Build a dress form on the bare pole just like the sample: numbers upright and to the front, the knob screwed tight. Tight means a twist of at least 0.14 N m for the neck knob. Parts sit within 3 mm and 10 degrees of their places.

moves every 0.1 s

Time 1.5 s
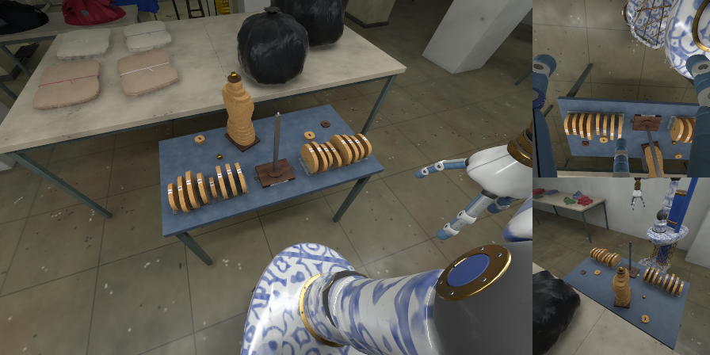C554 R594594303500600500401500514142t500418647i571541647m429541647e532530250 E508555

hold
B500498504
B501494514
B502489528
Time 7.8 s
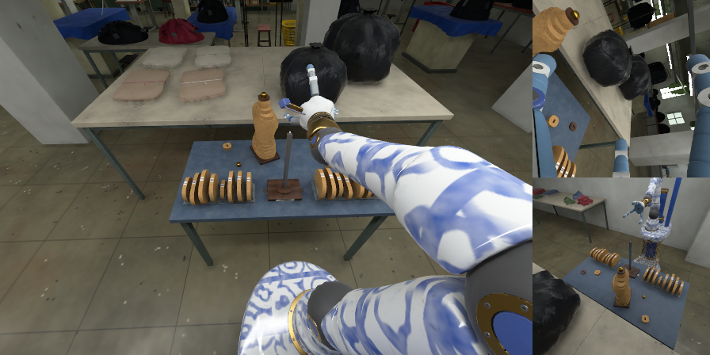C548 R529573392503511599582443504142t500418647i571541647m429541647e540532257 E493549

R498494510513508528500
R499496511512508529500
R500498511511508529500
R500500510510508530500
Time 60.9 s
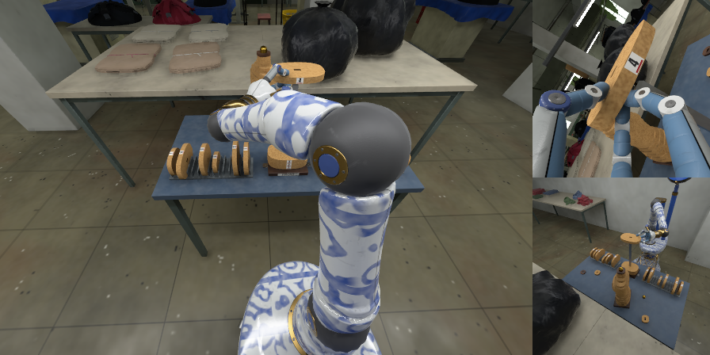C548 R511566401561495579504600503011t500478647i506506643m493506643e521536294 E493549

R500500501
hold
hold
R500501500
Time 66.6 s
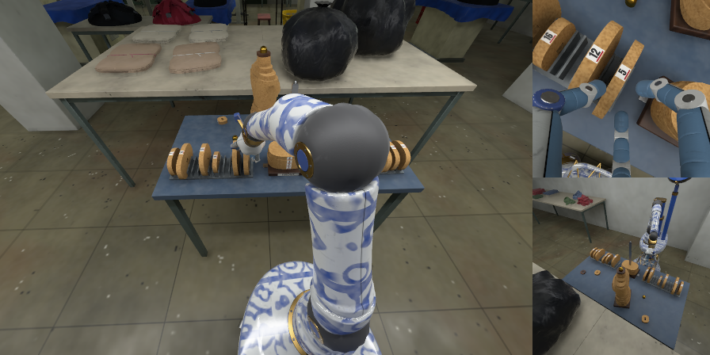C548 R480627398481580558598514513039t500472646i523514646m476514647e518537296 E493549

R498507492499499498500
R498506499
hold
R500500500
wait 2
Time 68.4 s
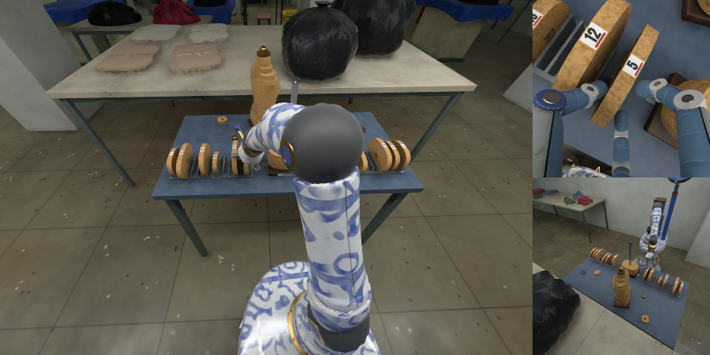C548 R480638399482580557598513513034t500475647i522513646m478513647e514540301 E493549

Rt500505500i496498500m505497499
Rt500505500i496498500m505497499
Rt500501500i496498500m505497500
Rt500499500i496497500
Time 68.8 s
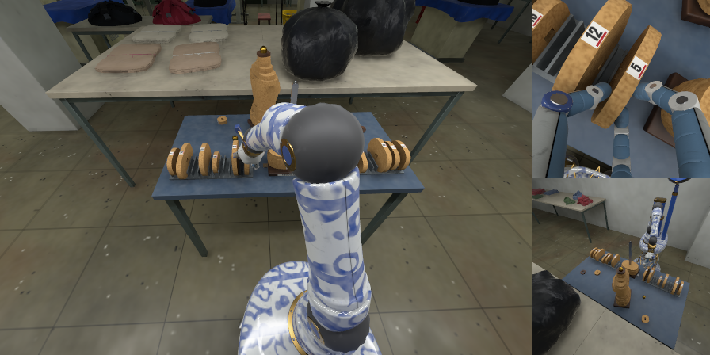C548 R480638399482580557598513513025t500479647i518511647m484510647e514540301 E493549

Ri496497500m499500500
Ri496497500
Ri496497500
Ri495496500
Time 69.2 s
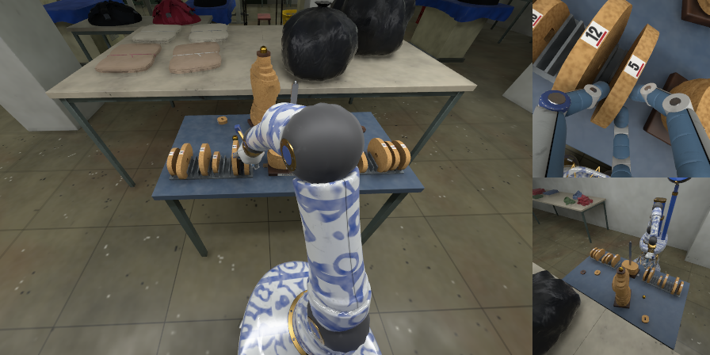C548 R480638399482580557598513513024t500477647i514509647m483510647e514540301 E493549

Ri495496499
Ri494496499
Ri494496499
Ri495495499
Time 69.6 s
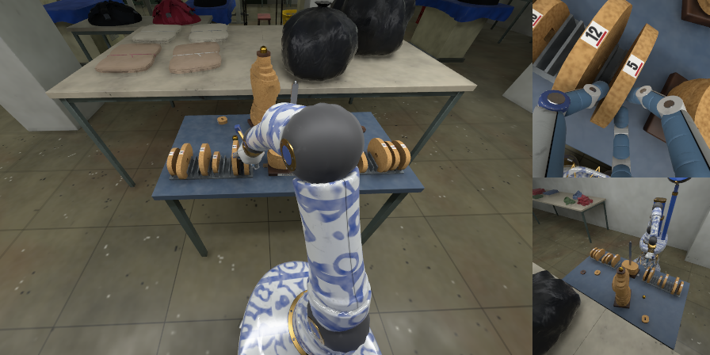C548 R480638399482580557598513513021t500476647i509507648m483510647e514540301 E493549

Ri494495499
Rt500506498i494495496m505497498
Rt500514494i486490489m514492492
Rt500521490i479485482m522487487
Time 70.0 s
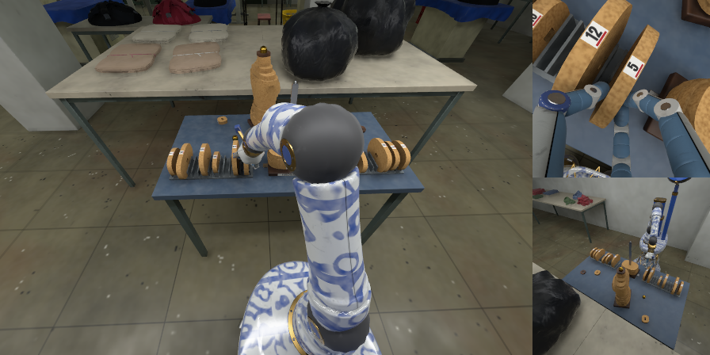C548 R480638399482580557598513513012t500477647i503507645m490507643e514540301 E493549

Rt500521490i480484483m518489488
R500499500i483484485m516490489
R500493500i482484484
R500485500
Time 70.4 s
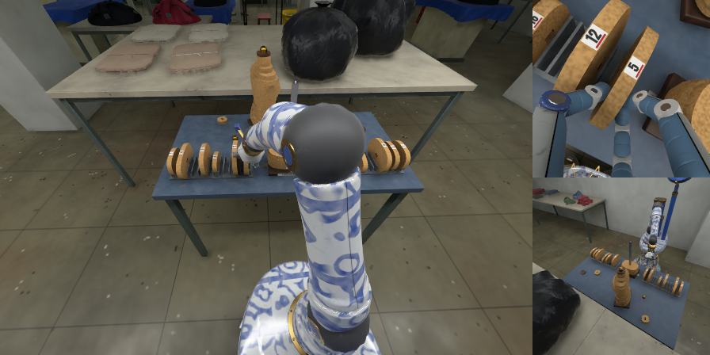C548 R480636399482580557598513513011t500478646i502507645m491507643e514540301 E493549

R500474502
R500466508501501501500
R502468521503503503500
R503474534505506505500
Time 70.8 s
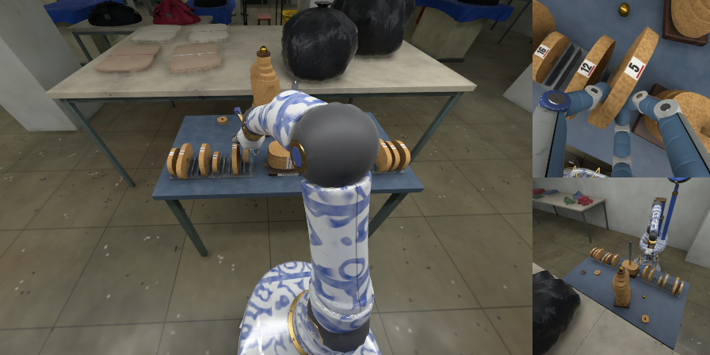C548 R480623406482578560598515510011t500478646i502507645m491507643e517538299 E493549

R502484548508508508500
R501493556510508511500
R497500558512508515500
R492502553514508518500
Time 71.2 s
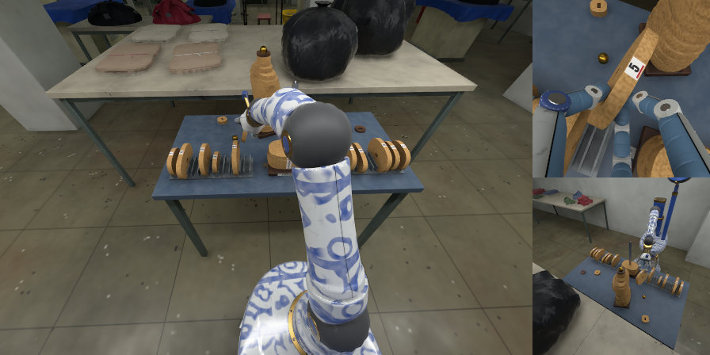C548 R479620430477565573595532501011t500478646i502507645m491507643e515545311 E493549

R488498540515507520500
R487491525516507522500
R490478506516509523500e508499501
R495467491515511522500e500489485
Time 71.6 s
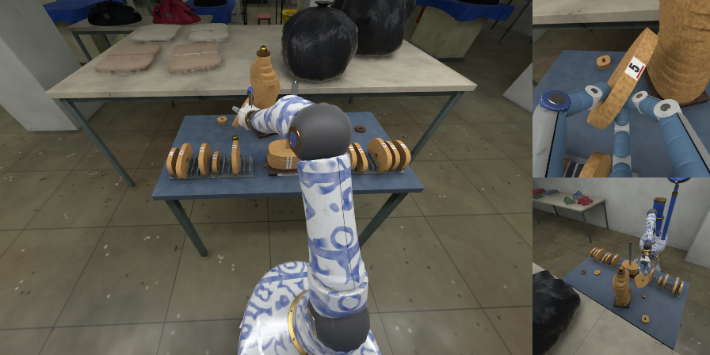C548 R474613438471538588579561500011t500478646i501507645m491506643e518549318 E493549

R500458480514512521500e497483475
R507455476513514520500
R512454475513516519500
R517454475513518518500
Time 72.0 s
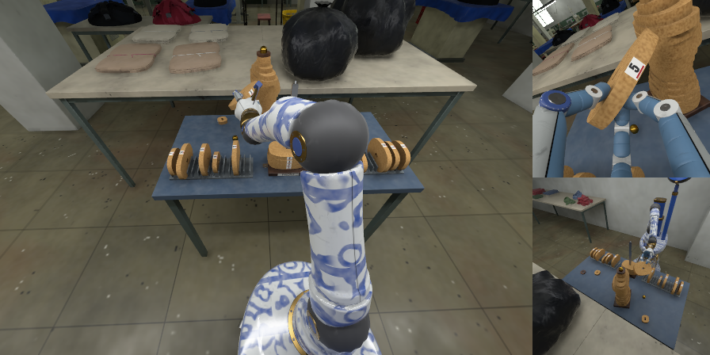C548 R479593429484513598558582498011t500478646i501507644m491506643e518541306 E493549

R522455476512519517500
R526457477512520516500
R528459477511521515500
R528463477510522515500
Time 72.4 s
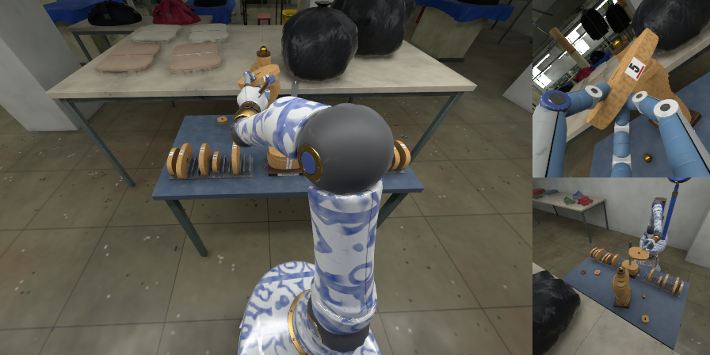C548 R491574418512496599536593499011t500478646i501507644m491506643e518537295 E493549

R530467476509523515500
R531473476508523515500
R530479476507523515500
R528486477505523514500
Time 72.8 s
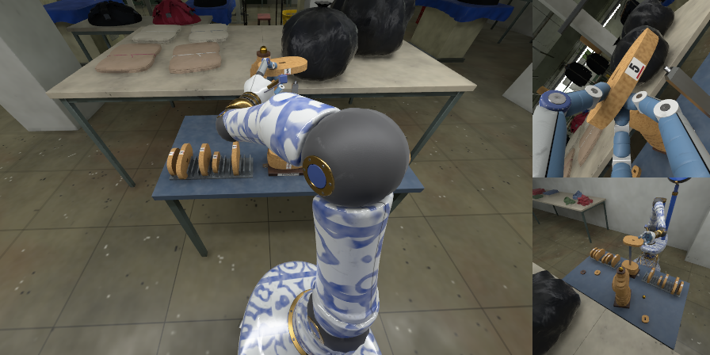C548 R505563408546492589515599502011t500478646i501507644m491506643e519535290 E493549

R522496481503520512500
R516505486502515509500
R509510493501509505500
R503509497
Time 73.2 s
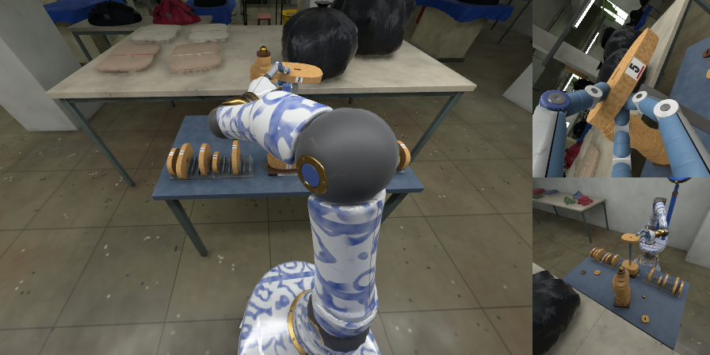C548 R512565402562496579504600502011t500478646i501507644m491506643e517535291 E493549

R501506500
hold
R500500500
hold
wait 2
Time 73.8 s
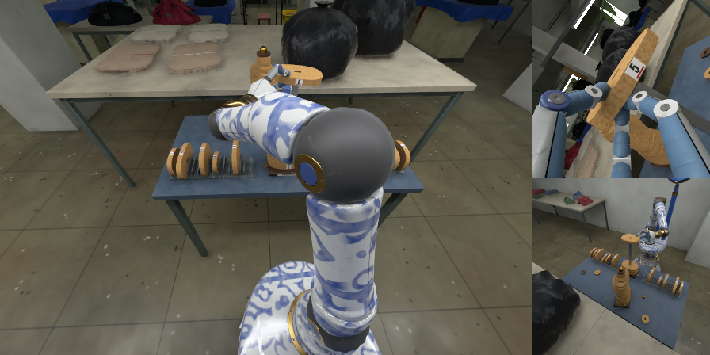C548 R512566402562496578504600502011t500478646i501507644m491506643e517536292 E493549

R500501501500499498500
R501503501500499496500
R502507500500499494500
R501509500500498494500
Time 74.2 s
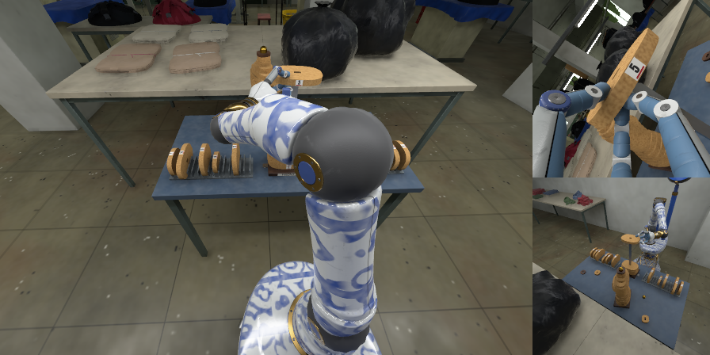C548 R512567402561492579509600503011t500478646i501507644m491506643e516536292 E493549

R500512501
R500516501t500515493i487488489m512492492
R500522500t500505498i495496497m504497498
R500528500t500499500i501500500m499500500
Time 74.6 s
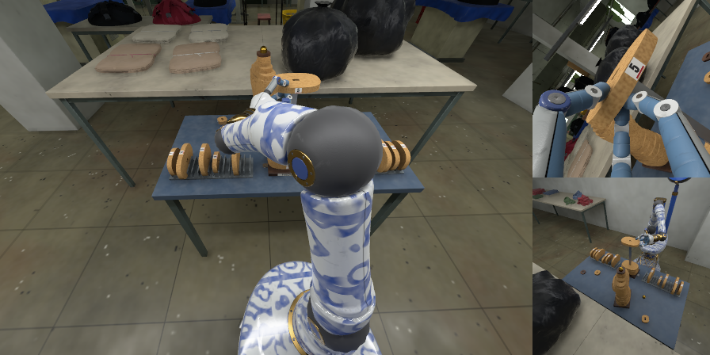C548 R512574402559491580512599503011t500478647i501507645m491506643e515537295 E493549

R500539501t500499500i501501500m499501500
R500549501499500500500t500499500i502501500m499501500
R500553500t500498500m499501500
R500554500t500495500i507503500m495503501
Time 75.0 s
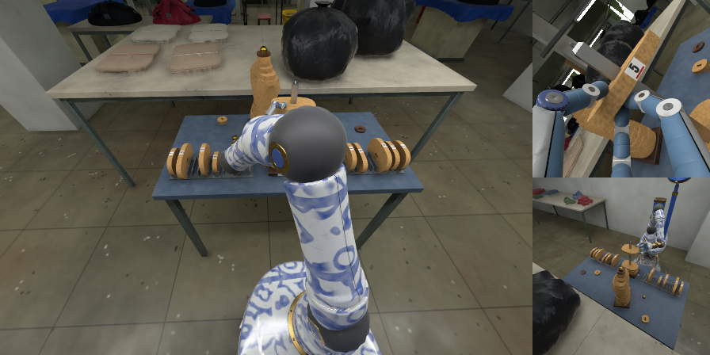C548 R512594402559491580512599502016t500475647i504509645m489508643e509543304 E493549

R500554500t500492500i518506501m491505502
R500554501t500495499i519506501m490505502
R500552500t500499500i514504501m492503502
R500547500t500503500i507501501m495502501
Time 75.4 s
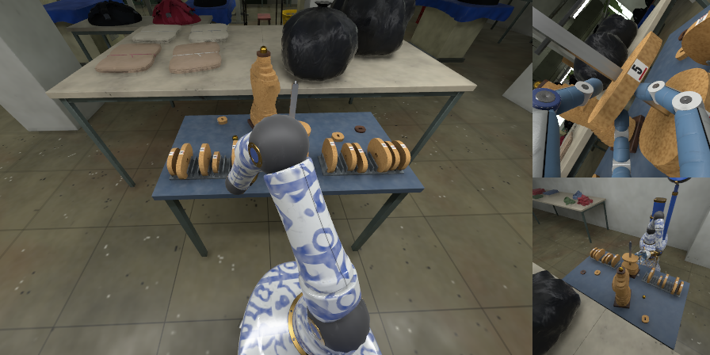C548 R512617402559490580513599503038t500469646i521514646m479513646e501554317 E493549

R501533500t500504500
R501519500
R501508500
R500502500
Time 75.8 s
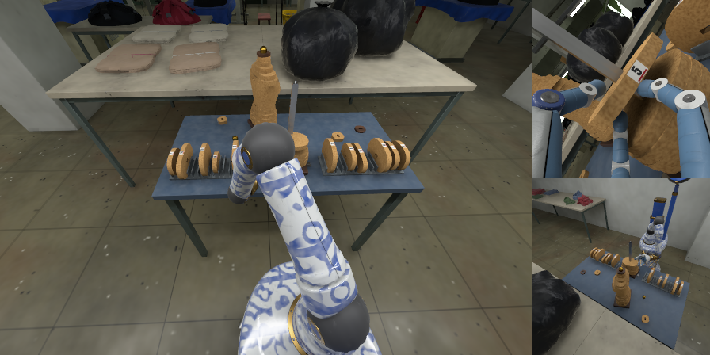C548 R512627402559490580512599503038t500472647i524514647m477512646e498560323 E493549

Rm500502501
R500500500500501500500m499503501
Rm499504501
hold
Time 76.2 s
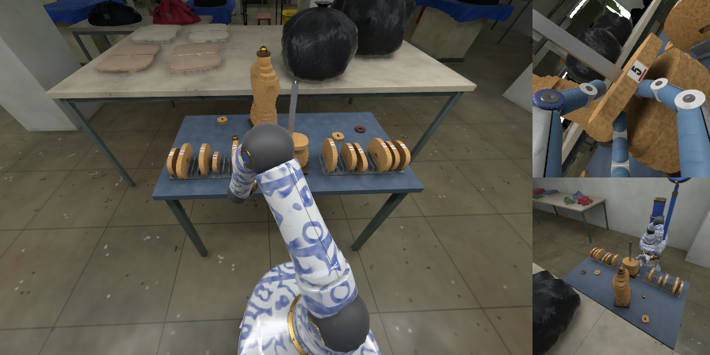C548 R512627402559491580512599503039t500473647i524514647m476512646e498560323 E493549

R500500499
R499500496m500504501
R497500490
R495500482m500504500
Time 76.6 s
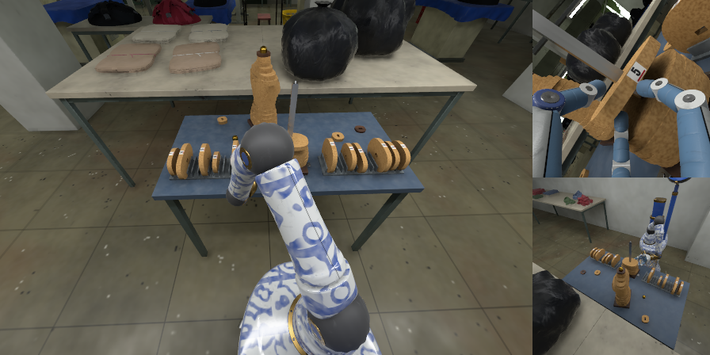C548 R511627399559491580512599503040t500473647i524514647m476515647e498560322 E493549

R494498477499500499500
R503491477495499498500m500500499
R515483482490499496500m500498500
R532476494486498493500m500497500
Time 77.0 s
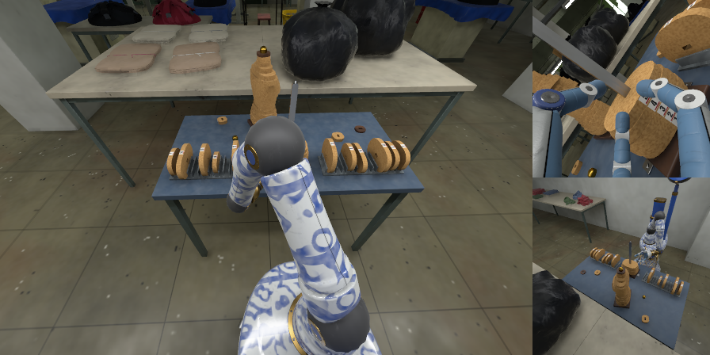C548 R515623391557497582517598492040t500473646i524514647m476515647e501552315 E493549

R546474506482497490500
R554478515481496488500
R555483522481495488500
R555487527482495488500
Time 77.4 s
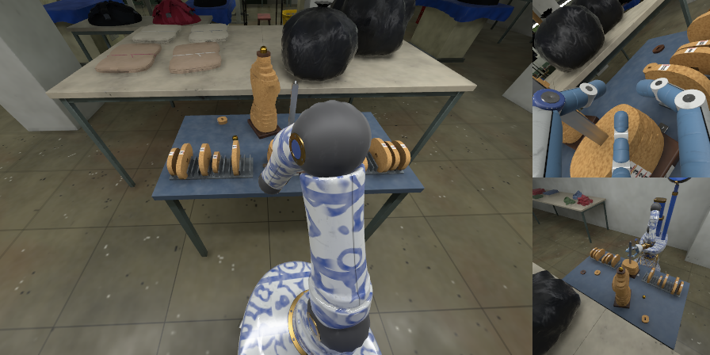C548 R538615399553510584535588467039t500473647i524514647m476514647e517540304 E493549

R555490529482495487500
R555494531482494486500
R555496532483494487500
R554500532483493487500
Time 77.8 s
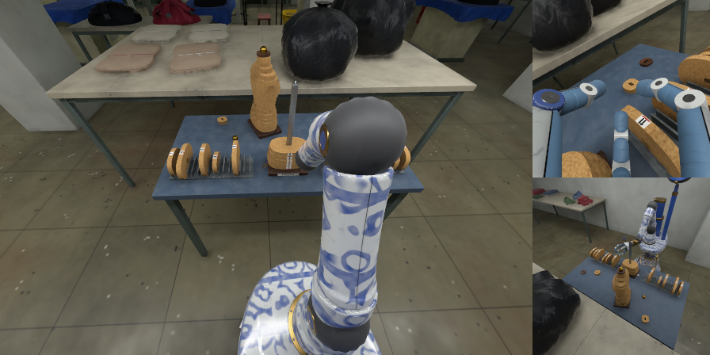C548 R561613412550523584554568450039t500473646i524514647m476514647e526539303 E493549

R553504532482491486500
R553509531481490486500
R552515529481490487500
R550518527480489488500
